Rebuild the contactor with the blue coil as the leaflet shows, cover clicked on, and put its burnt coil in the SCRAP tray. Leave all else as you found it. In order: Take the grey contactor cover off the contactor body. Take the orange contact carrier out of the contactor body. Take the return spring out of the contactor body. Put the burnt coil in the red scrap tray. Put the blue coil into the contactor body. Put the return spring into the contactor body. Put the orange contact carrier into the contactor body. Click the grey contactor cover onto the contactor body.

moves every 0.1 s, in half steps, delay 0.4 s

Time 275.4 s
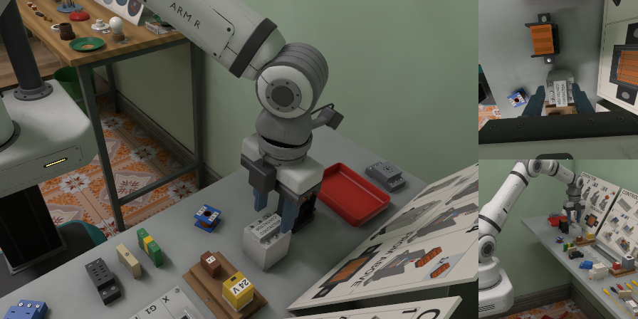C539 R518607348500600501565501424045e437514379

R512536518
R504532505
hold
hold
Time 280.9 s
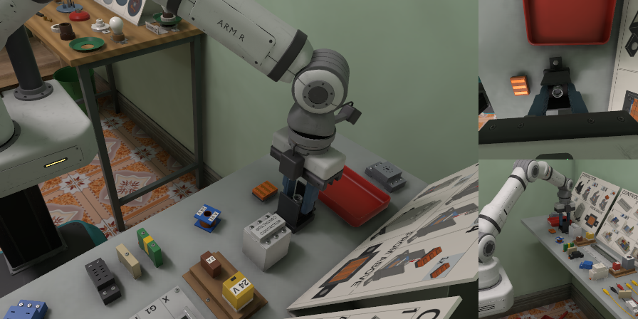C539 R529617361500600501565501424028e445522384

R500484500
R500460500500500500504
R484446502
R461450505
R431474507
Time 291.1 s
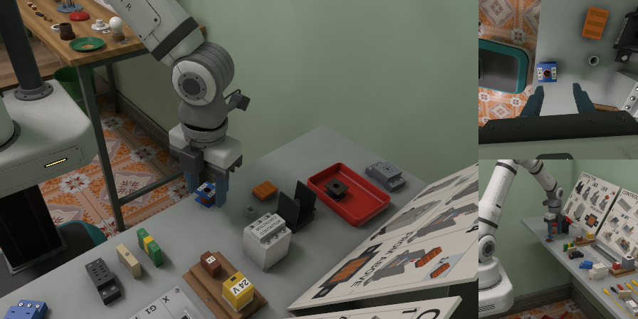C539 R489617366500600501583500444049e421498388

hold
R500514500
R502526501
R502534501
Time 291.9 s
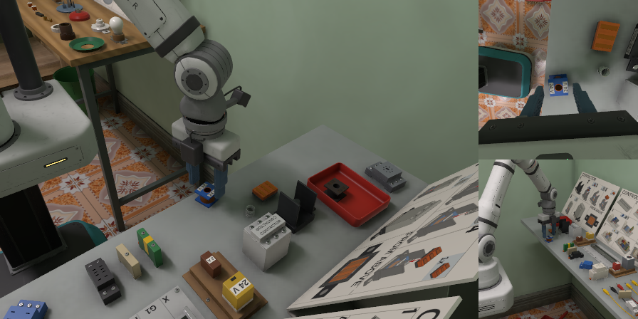C539 R489621372500600501580501441049e422498391

R498500499
hold
hold
R500500500500500500491
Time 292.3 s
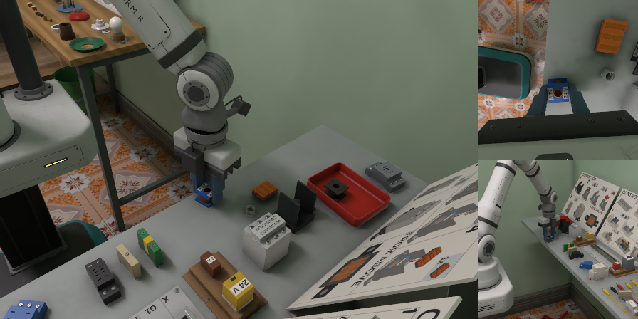C539 R489624372500600501580501441034e424500390

R500498500
R500488500500502500500
R500472500
R506446499500506500500
R514426497500508500500
R534418491500512500500
R555424486500514500500
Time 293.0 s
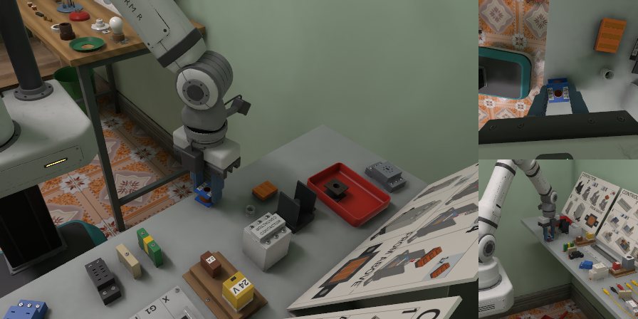C539 R489623372500600501580501440033e424499390

R578452479500514500500
R593480475500512500500
R602496471500510500500
R604498473500510500500
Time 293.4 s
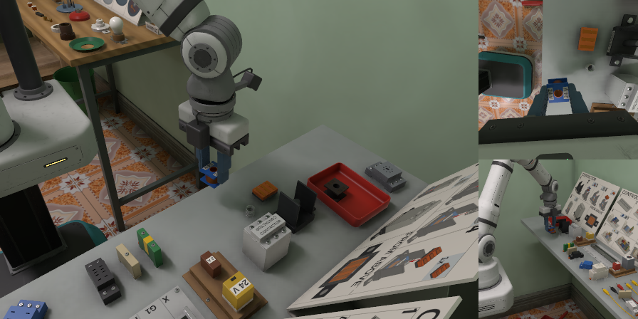C539 R493609371500600501576500435033e419496392

R596500474501512498500
R586504478501512498500
R561510483
R538512489498504499500
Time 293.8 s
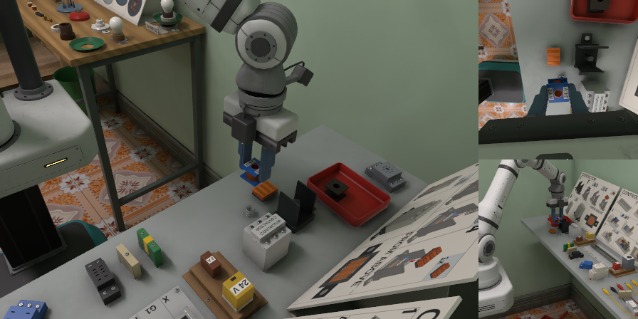C539 R512605366499600501571501429033e429503389

R515508495
hold
R500498500
hold
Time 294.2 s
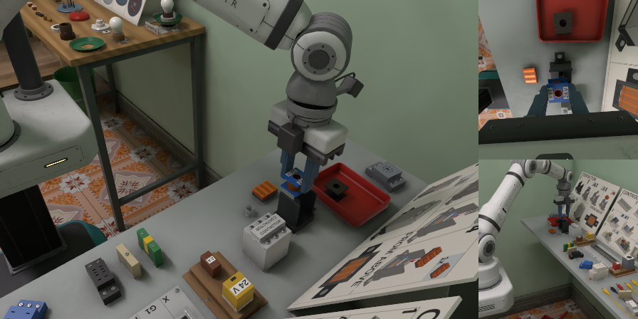C539 R528606361500600501566501425033e442518385

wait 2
R500508500
R500518500
R499528502
R499530502
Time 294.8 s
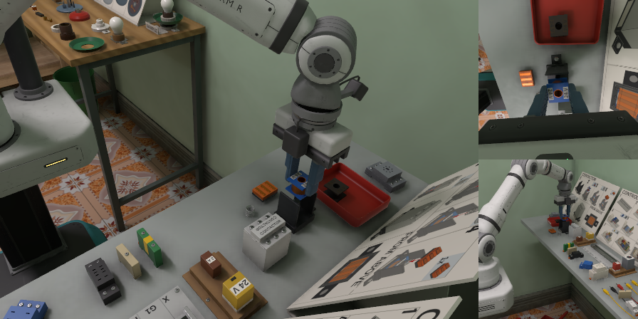C539 R529607361500600501565501424033e443518385

R499528502
R500524500
R502532501
R502542501
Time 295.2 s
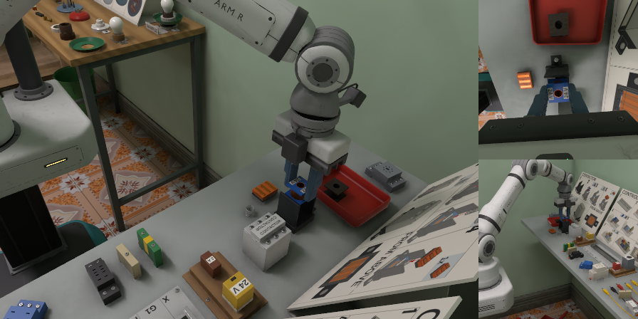C539 R529611361500600501565501424033e443519385

R500540500
R500524500
R500508500
hold
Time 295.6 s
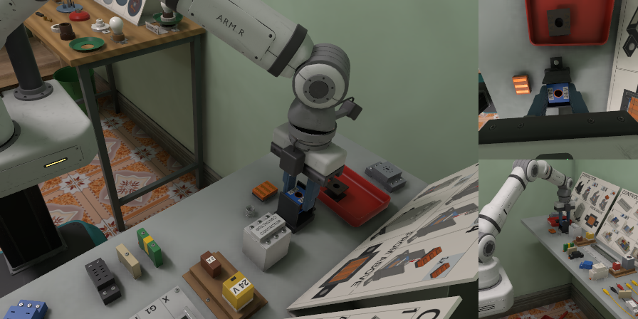C539 R529617361500600501565501424033e445521385

hold
R500502500500500500513
hold
hold
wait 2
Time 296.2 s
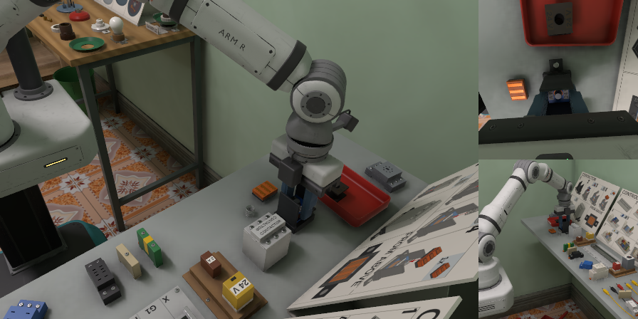C539 R529621361500600501565500424033e446523384

hold
R500494500
R500486500
R500468500
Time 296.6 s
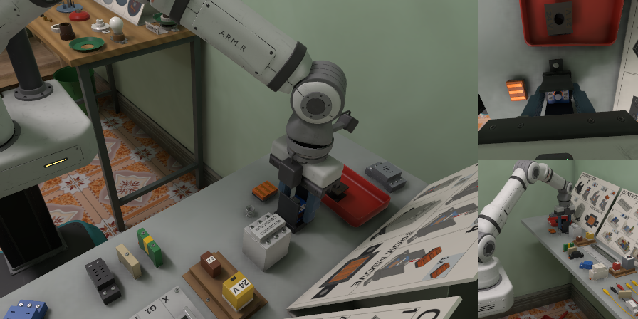C539 R529622361500600501565501424046e446524384

R500450500
R487442501500500500486
R466446504
R439464505
R416486507
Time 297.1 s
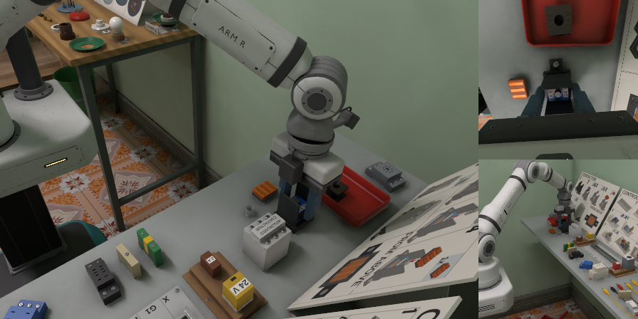C539 R529619361500600501565500424046e446523385

R416518507
R433546507
R461558505
R482548502
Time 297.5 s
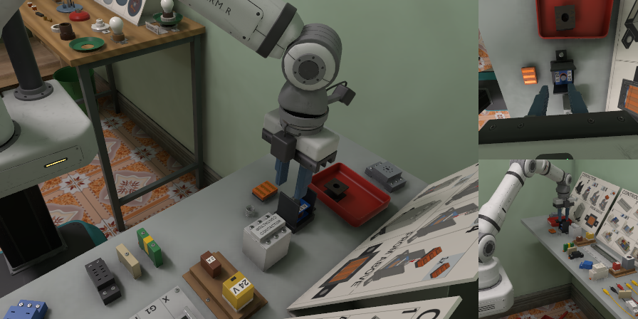C539 R521609362500600501565500424032e436511386

R496526499
R500510500
hold
R500500500
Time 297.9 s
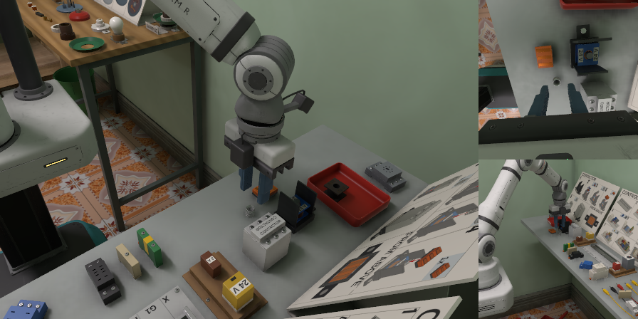C539 R509616363500600501565500424032e433507386

hold
R500502500
R500512500
R500526500
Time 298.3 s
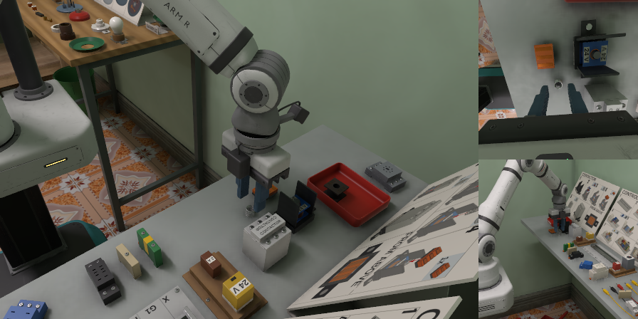C539 R509619363500600501565500424032e434508386

R500536500
R500534500500500500479
R500522500
R500510500
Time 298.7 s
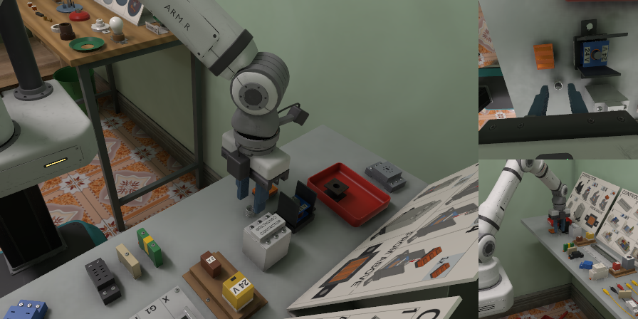C539 R509621363500600501565500424032e434509386

hold
hold
hold
R500502500500500500494
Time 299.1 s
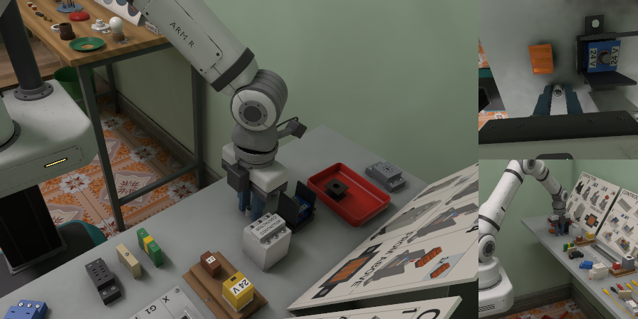C539 R509627363500600501565501424017e437511385

hold
R500498500
R500488500
R500472500
R504444501
R513424499
R535416497
R557428494
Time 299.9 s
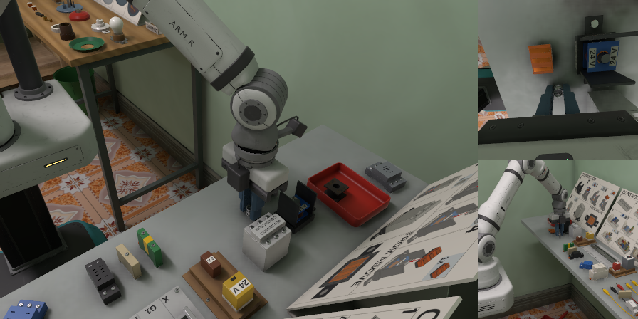C539 R509625363500600501565500424016e436511385

R576458493
R581488493
R564510494
R538516496
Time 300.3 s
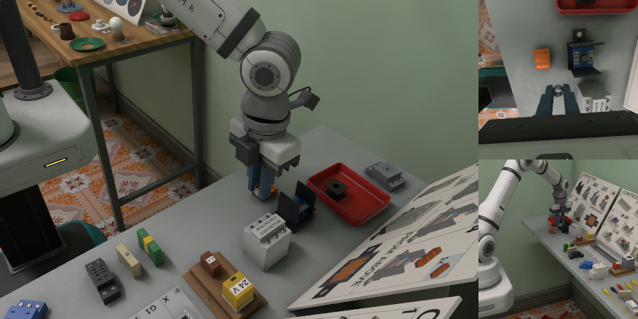C539 R513611363500600501565500424016e433508386

R516510498
hold
hold
hold
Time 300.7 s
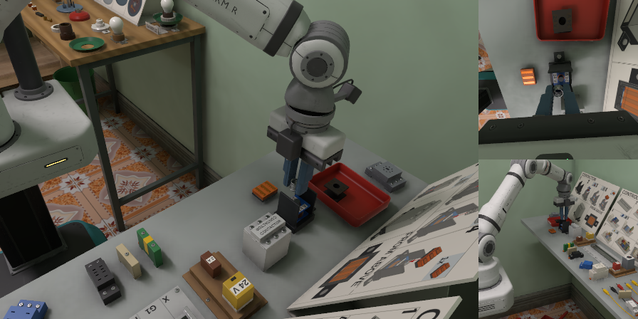C539 R528609361500600501566501424016e443519385

R500500500
R500504500
R500510500
R500518500
R500526500
R500526500
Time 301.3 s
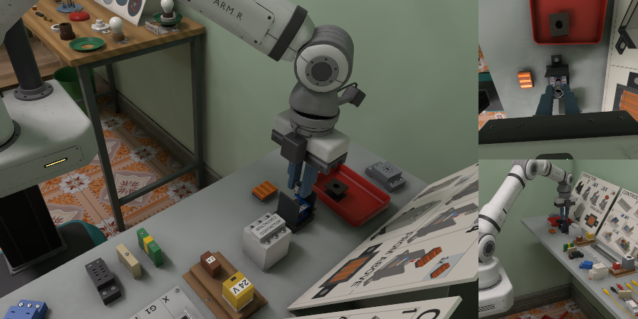C539 R528610361500600501566500424016e443519385

R500522500
R500516500
R500514500
R500510500
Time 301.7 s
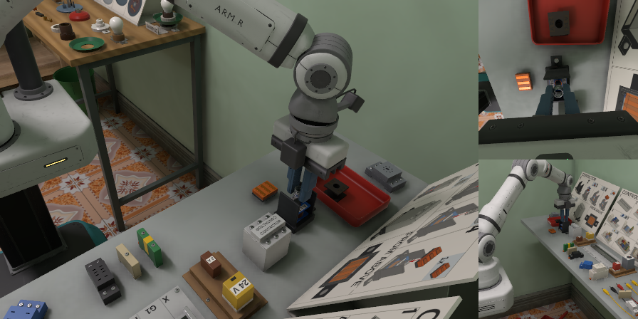C539 R528613361500600501565501424016e444520385

hold
hold
R500500500500500500514
hold
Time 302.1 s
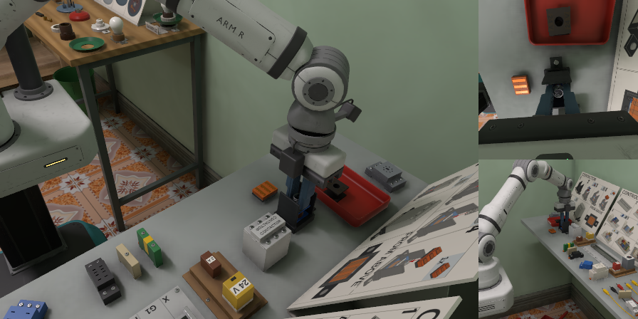C539 R529617361500600501565501424016e445522385

hold
hold
R500498500
R500482500
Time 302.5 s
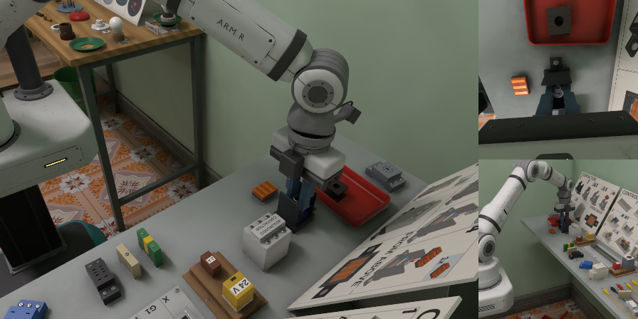C539 R529617361500600501565501424020e445522385

R496462502500500500516
R486452515
R473456530
R457474551
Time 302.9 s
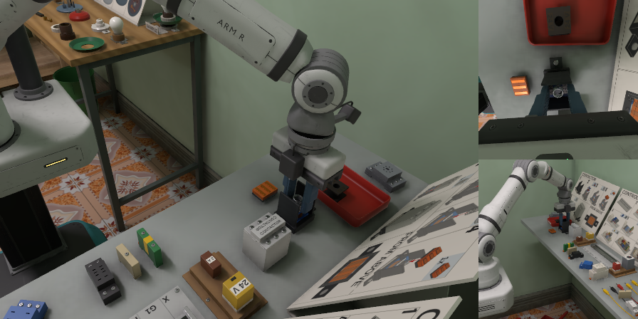C539 R529617361500600501565501424030e445522385

R446492560
R450518558
R463536542502502501500
R480550523
